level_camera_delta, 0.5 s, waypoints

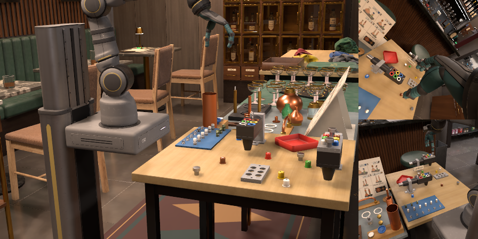R 125 134 1476, 0 100 0, 88 0 -47, 67, tips 13 -1 105, 20 76 106, 5 80 105. Base. Camera 488, -1 25 97, 100 3 0

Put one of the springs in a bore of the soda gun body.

R444583521501567500460t500521500i500482500m500478500 B500500500
